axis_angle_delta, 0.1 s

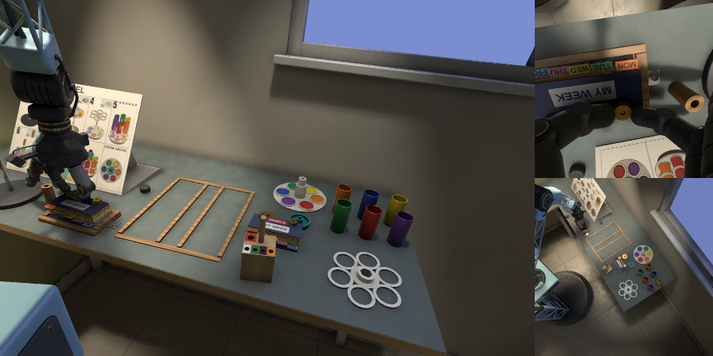R 646 233 851, 5 9 -99, 42 90 10, 16, tips 0 -22 157, 30 110 168, 0 18 160, -30 110 169. Camera 55 -239 1268, 88 -4 -48, 1 -100 9

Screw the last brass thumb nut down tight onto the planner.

position: 0.0 0.1 0.0; rotation: 0.06 -0.06 -1.00 25.1; gripper: 1.2; thumb: 0.0 0.2 -0.1; index: 0.0 0.6 -0.5; middle: 0.0 -0.3 -0.1; ring: 0.0 0.6 -0.5
